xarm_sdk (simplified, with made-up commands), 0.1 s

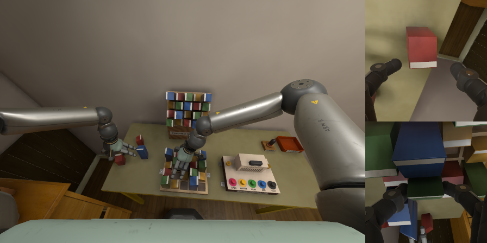R 410 26 123, 1 34 -94, -100 6 1, 34, tips 0 -27 144, 23 85 143, 0 24 146, -23 89 140. L 460 392 97, -4 21 -98, -19 96 21, 61, tips 0 40 145, 23 -102 129, 0 -38 146, -23 -101 131. Base. Camera 135 2 765, 66 0 -75, 1 -100 0
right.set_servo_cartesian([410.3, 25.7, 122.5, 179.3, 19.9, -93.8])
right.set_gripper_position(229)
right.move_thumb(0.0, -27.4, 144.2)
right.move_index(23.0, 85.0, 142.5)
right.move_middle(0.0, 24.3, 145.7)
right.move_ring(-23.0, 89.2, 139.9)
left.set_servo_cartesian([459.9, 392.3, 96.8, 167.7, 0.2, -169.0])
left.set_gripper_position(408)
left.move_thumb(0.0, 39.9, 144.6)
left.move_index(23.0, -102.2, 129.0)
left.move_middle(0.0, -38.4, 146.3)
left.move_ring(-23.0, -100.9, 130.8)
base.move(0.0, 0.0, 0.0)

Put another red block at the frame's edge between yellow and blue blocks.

right.set_servo_cartesian([410.3, 25.7, 115.8, 179.5, 20.0, -93.8])
right.set_gripper_position(132)
right.move_thumb(0.0, -3.9, 135.5)
right.move_index(23.0, 89.6, 139.2)
right.move_middle(0.0, -9.7, 130.8)
right.move_ring(-23.0, 89.4, 140.1)
left.set_servo_cartesian([460.1, 392.2, 98.1, 167.7, 0.3, -169.0])
left.set_gripper_position(413)
left.move_thumb(0.0, 40.2, 144.6)
left.move_index(23.0, -102.3, 129.0)
left.move_middle(0.0, -39.2, 146.7)
left.move_ring(-23.0, -102.7, 129.1)
base.move(-0.1, 0.0, 0.0)
